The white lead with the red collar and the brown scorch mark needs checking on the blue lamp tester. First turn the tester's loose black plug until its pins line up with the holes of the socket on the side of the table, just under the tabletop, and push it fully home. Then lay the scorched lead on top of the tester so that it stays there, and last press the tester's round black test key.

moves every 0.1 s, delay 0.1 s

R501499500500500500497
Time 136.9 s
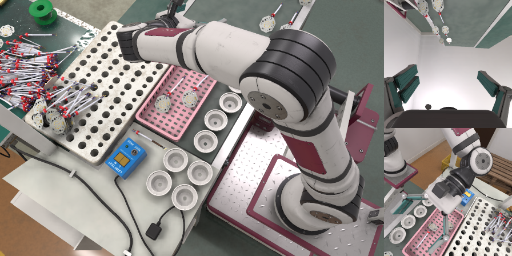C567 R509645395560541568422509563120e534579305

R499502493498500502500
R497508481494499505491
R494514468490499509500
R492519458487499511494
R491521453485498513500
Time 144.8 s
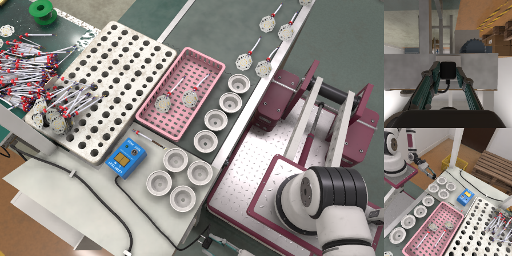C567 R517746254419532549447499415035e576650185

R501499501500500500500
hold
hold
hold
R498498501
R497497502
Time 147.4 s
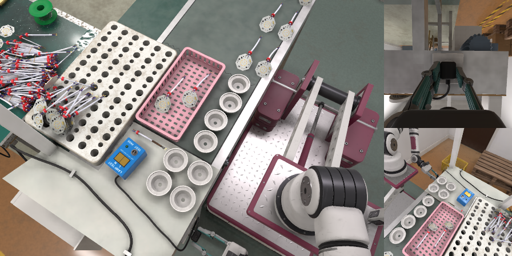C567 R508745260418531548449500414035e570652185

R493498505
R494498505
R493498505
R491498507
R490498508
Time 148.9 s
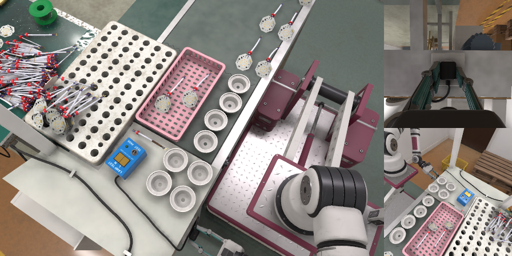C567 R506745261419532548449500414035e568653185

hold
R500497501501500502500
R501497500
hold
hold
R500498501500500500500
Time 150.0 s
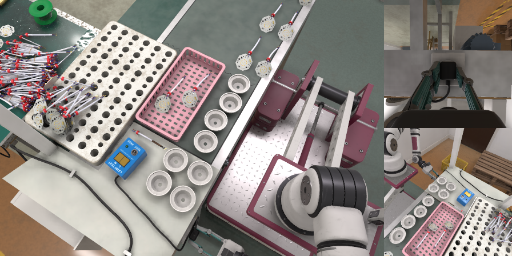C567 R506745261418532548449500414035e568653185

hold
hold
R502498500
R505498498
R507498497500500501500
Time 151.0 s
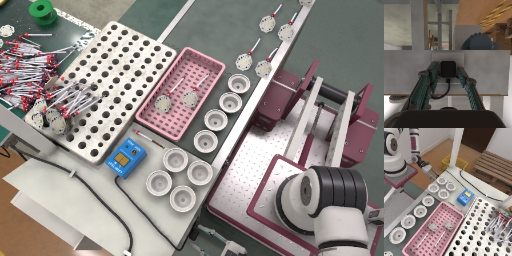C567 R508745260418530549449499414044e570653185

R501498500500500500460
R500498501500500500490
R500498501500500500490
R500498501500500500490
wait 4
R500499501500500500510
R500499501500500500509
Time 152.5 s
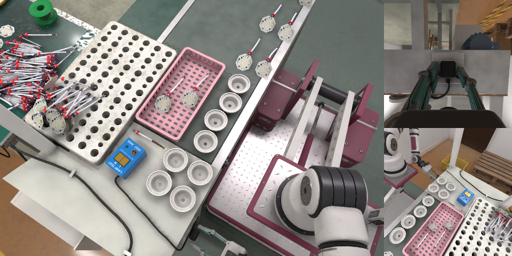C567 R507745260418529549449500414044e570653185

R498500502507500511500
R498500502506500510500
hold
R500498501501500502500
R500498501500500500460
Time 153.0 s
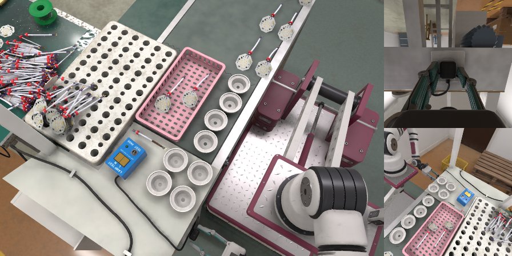C567 R507746261414512550449500414044e574665184

R500499501500500500460
R500498501500500500460
hold
hold
hold
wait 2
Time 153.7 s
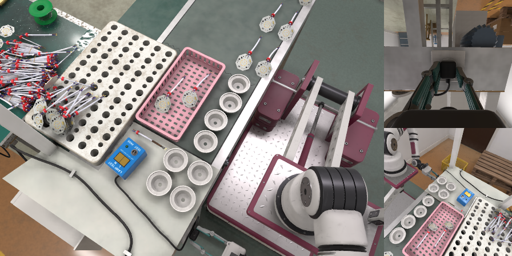C567 R507746261414512550449500414035e574665184

R499498500
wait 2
R505498497
R511498493
R517498490
R519498489499499501500
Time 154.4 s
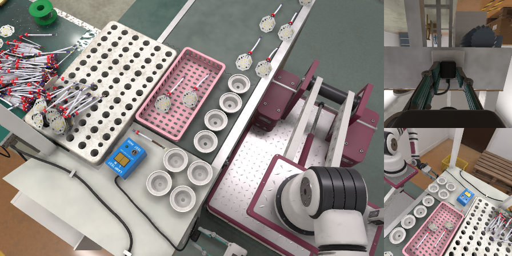C567 R509746260415513551449500414035e575664184

R519499489497500503500
R516499491493500505500
R510498495487500507500
R504497499482500510500
R501497501478500513500
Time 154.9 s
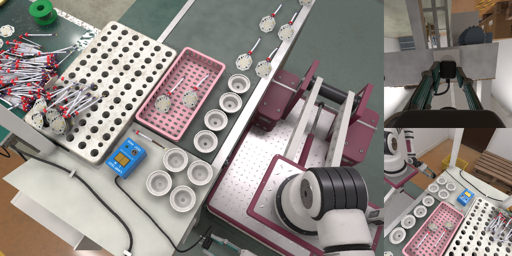C567 R517745254413512549450487414035e583662184

R500498502475500515500
R500497501473500516500
R501497501473500516500
R501497501474500515500
R500498502473500515500
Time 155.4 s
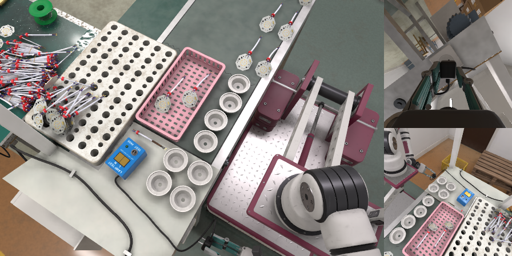C567 R518745254410509543461437433035e595667185

R500498502473499515500e520514505
R500498501473498516500
R501499501473498516500
R501499501473498515500
R500499502473497515500
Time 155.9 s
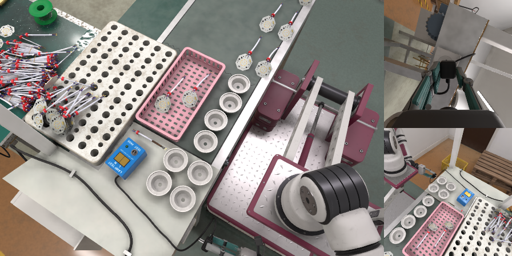C567 R518745255407503538487404474035e607675188

R500499502473497516500
R501499501474497516500
R501499501474497516500e515519511
R500500501473497516500
R499500501473498516500
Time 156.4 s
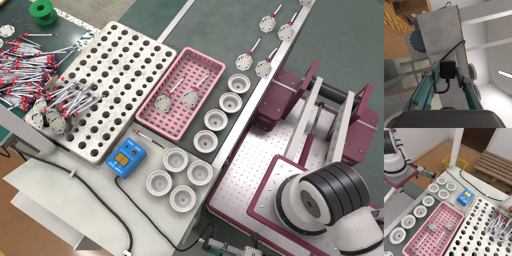C567 R518745255406493533514403519035e618685194

R500500500473498516500
R500499501473499515500
R500499500473499515500e504509505
R499499500473500516500
R499499500474500516500e508512509
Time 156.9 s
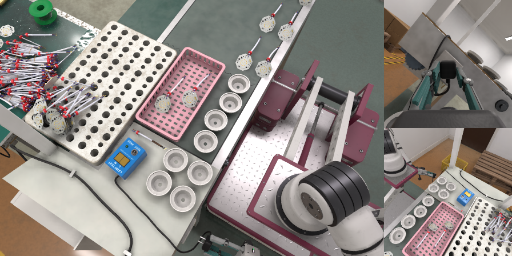C567 R518745255408483536538433563035e623693199

R499499500474500515500e520517518
R499499499475500515500e524519523
R500499499479500513500e518517520
R500499500484500509500
R499499500488500506500e507508509
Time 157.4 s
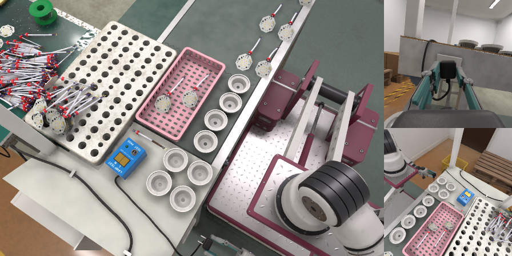C567 R518746255415476547551487585035e632702207

R499499501493500504500
hold
hold
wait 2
R500499501500500499500
R498500502499499498500
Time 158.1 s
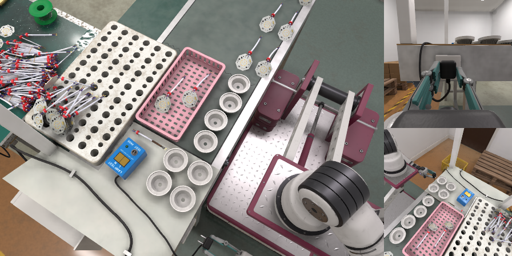C567 R518746255417477550551500586035e634704210

R497500503498499497500
R496501504498500497500e502500501
R496501503498500497500e503502503
R496501503498500497500e504502505
R496501503498500497500e503501503
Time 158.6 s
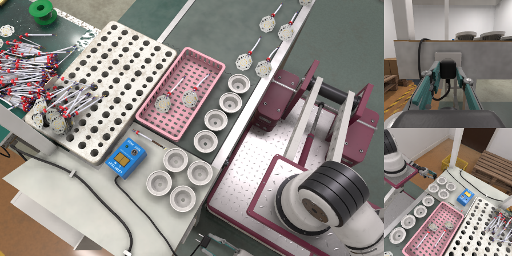C567 R516748256415483550551500586035e635704210

R496501504498500497500
R496500504499500497500
R496499504
R495499503
R495499503
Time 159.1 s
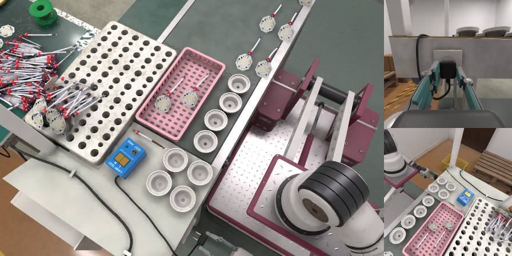C567 R514748257415487550551499586035e635704211

R495498504
R495498504
R495498503
R496499503
R496499504
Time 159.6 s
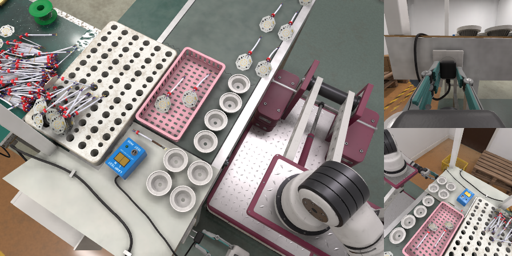C567 R511748259415487550551499586035e633706211

R495498504
R495498504
R495498504
R495498504
R493498505500500500500
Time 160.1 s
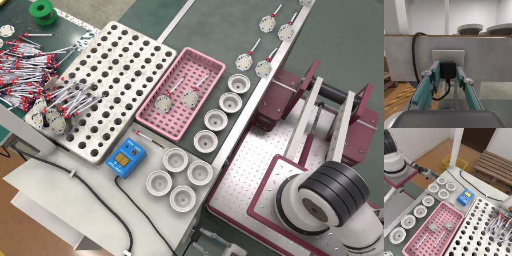C567 R509748260414487550550500586035e632708211

R493498506
R493498505
R493498506
R492498506
R490498507
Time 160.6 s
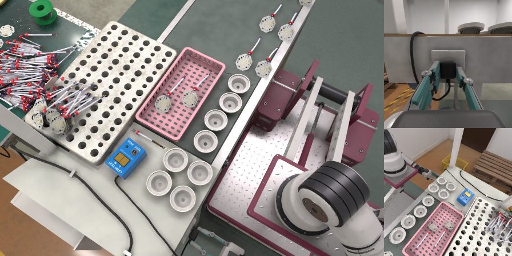C567 R507748261414487550550500586035e631710212

R489498508
R489498508e491505498
R488498509e489505496
R486498510e488506496
R485498511e487507496
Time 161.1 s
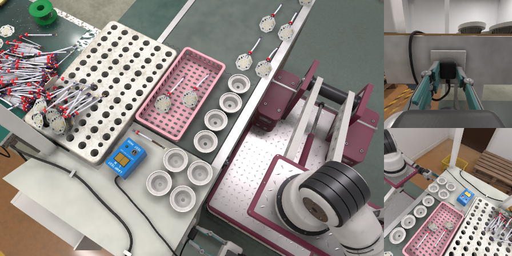C567 R505749262414486549550500587036e629710211

R484498511e486507496
R484498511e485507495
R500499501500500500500
hold
R499499501
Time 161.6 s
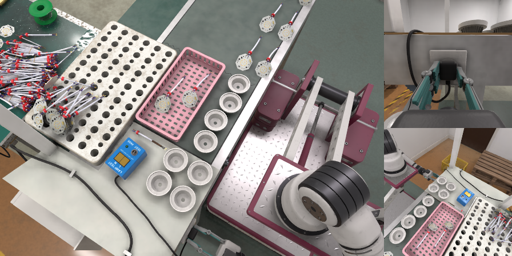C567 R504749263414487549550500587035e628710210

hold
hold
R500499501
R501499500500500500517
hold
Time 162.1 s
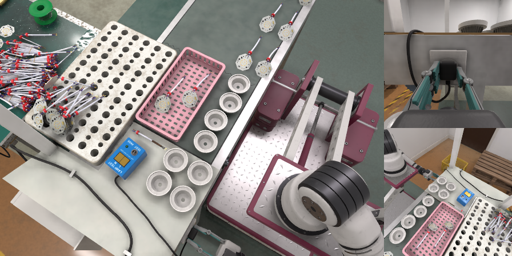C567 R504749263414487550550500587035e628710210

R501499500
hold
R502498499
R512495493500502495500e510483496
R522492487500504489500e514462487
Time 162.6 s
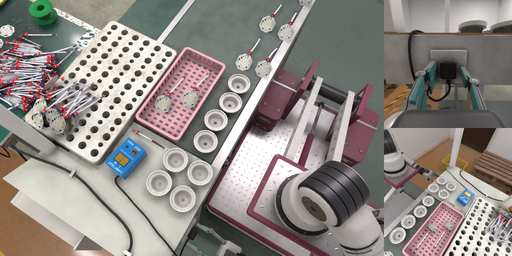C567 R505749262414487549550500587052e628710210

R524484486499507483500e507439475
R520475491498510479496e495424468
R510467500497512477500e476414464
R502463508498513477495e454407464
R498461512498513476500e442404473
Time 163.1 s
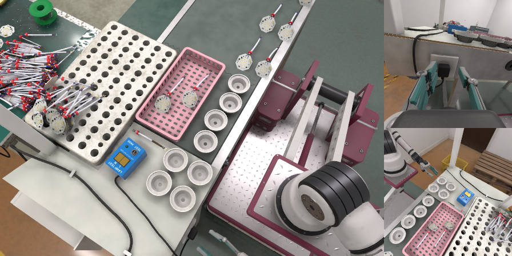C567 R515736257425519563560481577046e628676196

R497462512497513477500e440408488
R496462515496513477500
R494462519495513477495e434412514
R490464527493513477500e429417528
R487467534491513477500
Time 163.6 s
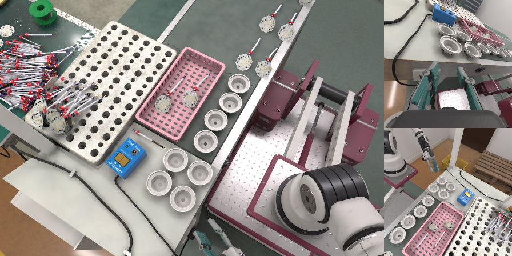C567 R512716266458552575564459565040e594624192

R482472543489512480500
R479478547487510484497e431446561
R478484550486509487500e441462559
R477487551486508490500e449474555
R476490551486507491500e454483552
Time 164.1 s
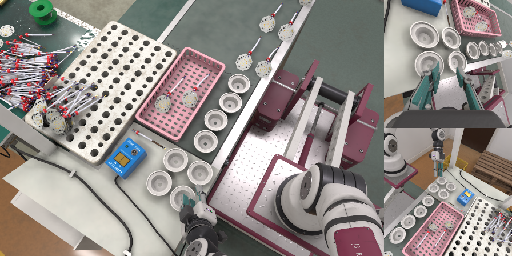C567 R502705290494577563562453563037e554589222

R475491552485506492500e456489552
R474494552485504494500e459495550
R471497553484502497496e461500550
R468503548484498502500e465504549
R465508544485493508500e472503552
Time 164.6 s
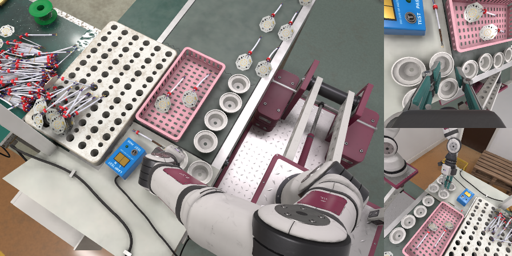C567 R486703318507592538563466570033e531584251

R465512539487490512500e479502556
R466514535488489514500e485501560
R471512527490490513500e493500559
R478509521492491511500e500499556
R485505513494494508500
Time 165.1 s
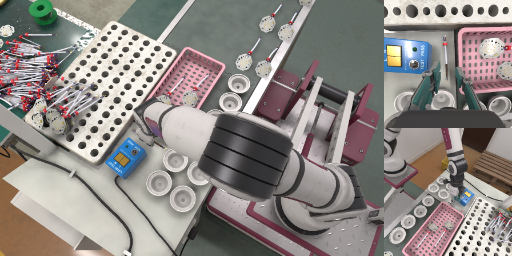C567 R468710336484597516554495584033e519586280

R493501505497497505500
hold
hold
hold
hold
hold
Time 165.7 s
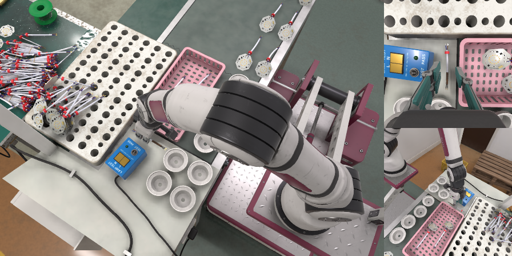C567 R465711339477597511550502586033e520585291

hold
R502499500
R503499499
hold
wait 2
R500504500498500496494
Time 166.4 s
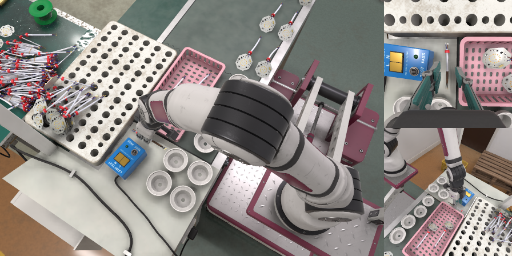C567 R466711338477597511550502586033e521585291

R499510500497500492489
R498513499496499491500
R499513499495499491500
R500511500496500491500
R500508500497500493500
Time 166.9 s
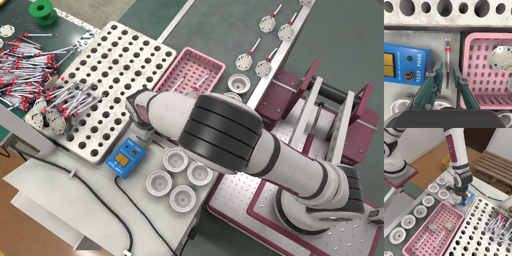C567 R465717338492600505550500587022e512592290

R500503500
R501500501499500500497
hold
R501498500500500500500
hold
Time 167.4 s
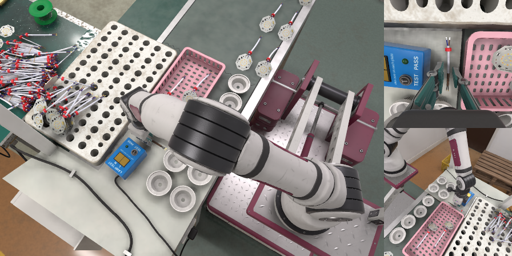C567 R465719338496600502550500587019e509596291

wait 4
R500498501
hold
hold
hold
R501499500
R501501499
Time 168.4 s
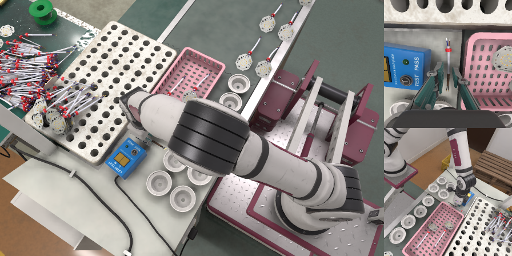C567 R465719338496600502549500587019e509596291

R502503499
R502503500
R501503501
R500503500
R500503500
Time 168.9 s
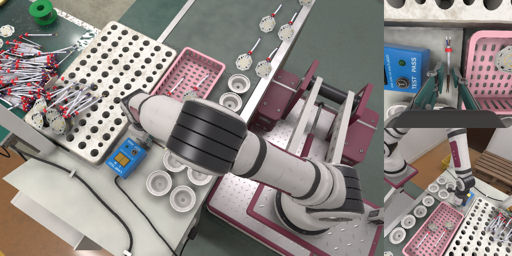C567 R465722338496600502550500587019e508597291

R501503500
R501498500
hold
hold
hold
hold
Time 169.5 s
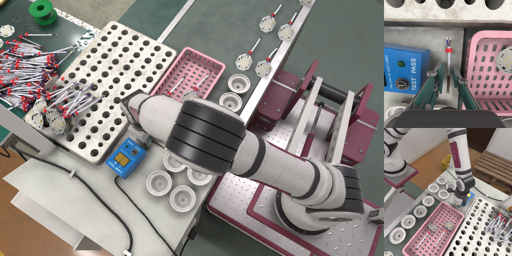C567 R465722338496600502550500587019e507597291

hold
R501498500500500500481
R501499500
hold
R501499501
hold
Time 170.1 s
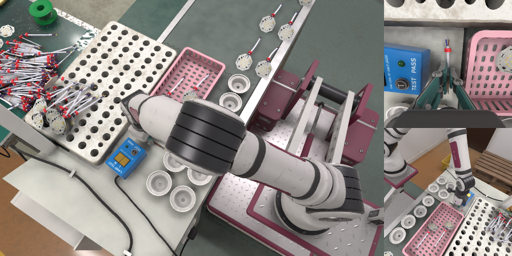C567 R465722338496600502550500587004e507597291

hold
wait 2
R499485500
R497469500499501500500
R493455496499502500500
R488453489499503499500
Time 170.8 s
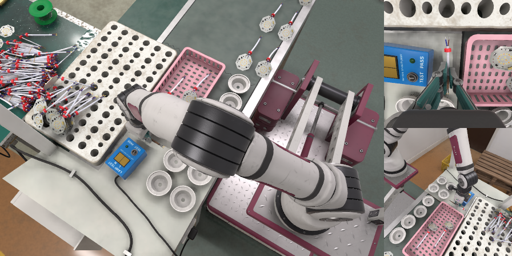C567 R464716338496600502550500587004e510595290

R479464473499505498500
R472480460498507498500
R472494457499507498500
R477502464499507498500
R486510477
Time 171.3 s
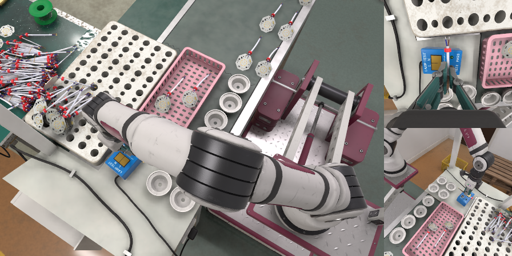C567 R451701320500600500559500581004e512592278

R493514490500502500500
R499509498
hold
hold
hold
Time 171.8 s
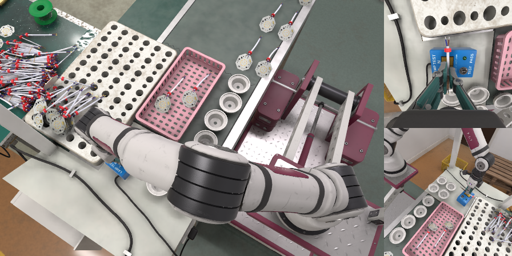C567 R448706316500600500562500579004e508596275

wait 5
R500499501
R499501501
R498503501500499501500
R498503501
R500503500
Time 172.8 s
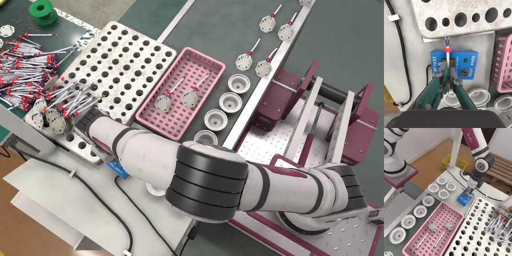C567 R447708316500600500561500579004e508597275

R501503500
R501503500
R501502501
R501498500
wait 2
R501498501
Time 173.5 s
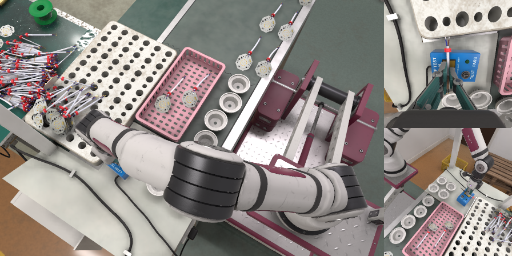C567 R447709316500600500561500579004e507598275

hold
hold
R501498501500500500510
hold
hold
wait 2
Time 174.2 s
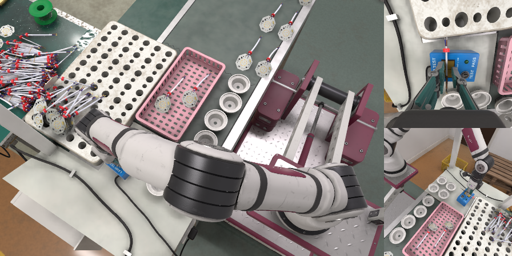C567 R447709316500600500561500579016e507598275

hold
hold
R504488503501500504497
R509479508503500508484
R516481516506500515500
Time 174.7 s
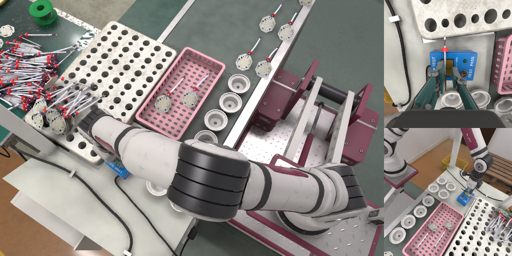C567 R447708316498600501561501579015e508596275

R520492520508500520500
R517502515507500518500
R510507508505500512500
R504505504503500506500
hold
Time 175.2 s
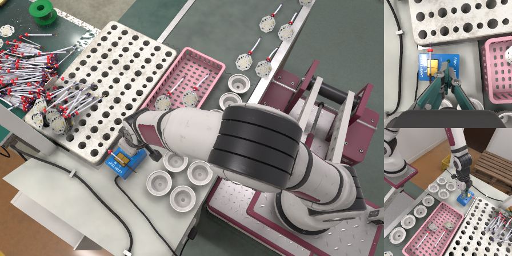C567 R455706324469594512560509580000e522583282

R501499500
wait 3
R501499500
R501501500
R501503500
R501503500
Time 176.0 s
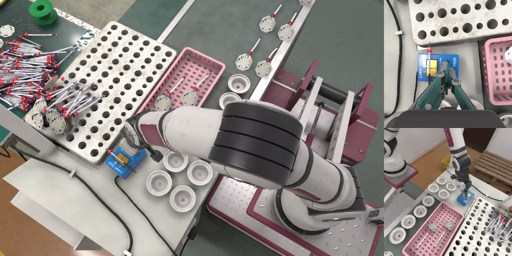C567 R455707324468594513560509580000e522583283

R501503501
R501503501
R501498500
R501498501
hold
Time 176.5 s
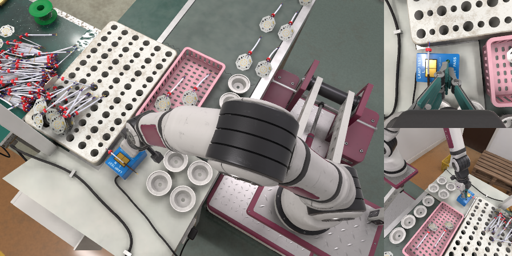C567 R455708324468594513560509580000e522584284

hold
hold
hold
R500490501
R501480500500500500520
R504469499
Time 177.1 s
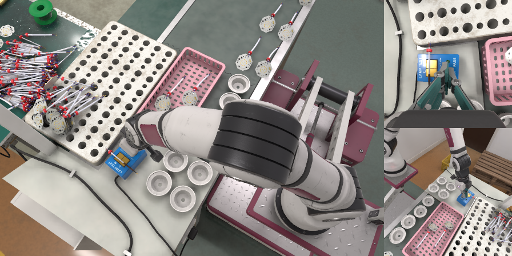C567 R455705324468594513560509580000e522583283

R508462498500500500540
R512458497501500500535
R514460496501500500532
R513469496500500500500
R511479497
